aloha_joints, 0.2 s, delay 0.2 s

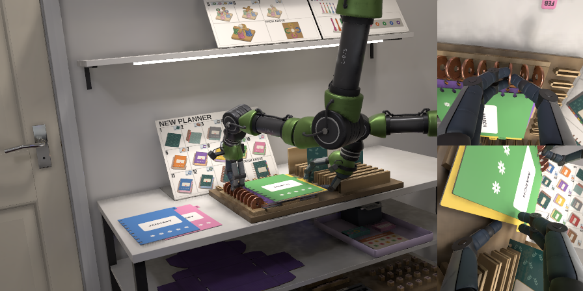R joints -48 -5 95 -4 -73 14, 435 119 838, 69 47 -55, 45 31 84, 27, tips 0 -22 145, 12 21 147, -12 21 146. L joints 18 5 92 14 -62 156, 537 351 846, -4 0 -100, 100 -4 -4, 0, tips 0 8 144, 12 -8 146, -12 -8 146. Torso joints 697. Base. Camera -796 1016 1295, 89 -41 -21, -43 -90 -8
[0.323, 0.088, 1.603, 0.252, -1.075, 2.726, 0.00, 0.000, 0.008, 0.144, 0.012, -0.008, 0.146, -0.012, -0.008, 0.146, -0.836, -0.094, 1.650, -0.071, -1.267, 0.250, 0.21, 0.000, -0.022, 0.145, 0.012, 0.021, 0.147, -0.012, 0.021, 0.146, 0.697, 0.000, 0.000, 0.000]

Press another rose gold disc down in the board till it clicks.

[0.323, 0.089, 1.571, 0.257, -1.045, 2.717, 0.00, 0.000, -0.018, 0.128, 0.012, 0.013, 0.134, -0.012, 0.014, 0.134, -0.830, -0.095, 1.649, -0.067, -1.263, 0.238, 0.22, 0.000, -0.023, 0.145, 0.012, 0.021, 0.147, -0.012, 0.021, 0.146, 0.696, 0.000, 0.000, 0.000]
